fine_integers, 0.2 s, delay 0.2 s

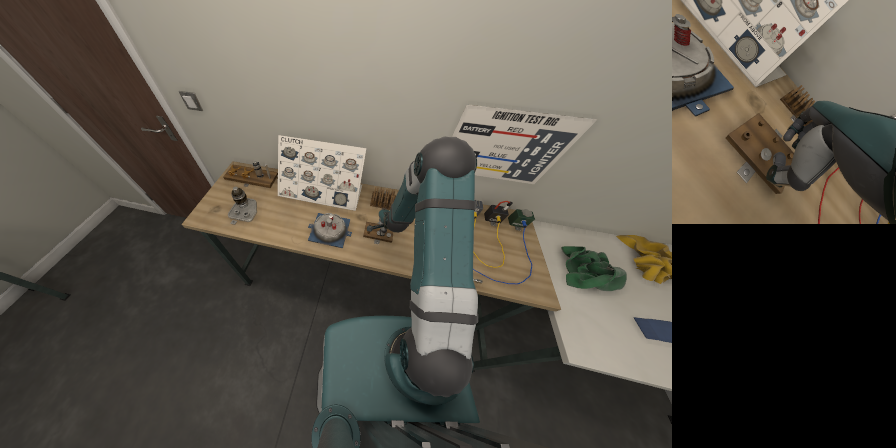R 578 -14 69, 0 0 -100, 100 -5 0, 13, tips 17 27 106, 17 67 108, 7 44 74. Base. Head 1 54. Camera 13 174 876, 59 1 -81, 2 -100 0
57789,-1350,6861,22775,21607,-11,1284,1714,2732,10617,1720,6652,10826,665,4381,7385,0,0,0,170,9425

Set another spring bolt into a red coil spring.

57794,-1238,4813,22773,21616,-1,1299,1708,2726,10608,1683,6654,10815,661,4382,7397,-15,0,1,148,9413
